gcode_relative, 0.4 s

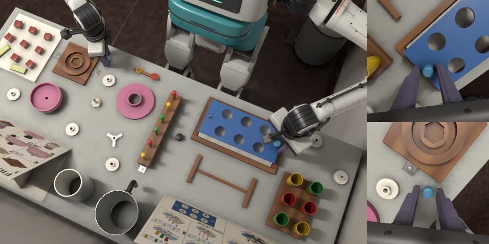R 291 -297 22, 0 0 -100, -89 -46 0, 34. L 357 354 69, 0 0 -100, -54 -84 0, 34. Base. Camera 718 198 1185, -26 -12 -96, -40 92 -1

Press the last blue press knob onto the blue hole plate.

T1 G91 G1 X-0.6 Y-0.1 Z-5.1
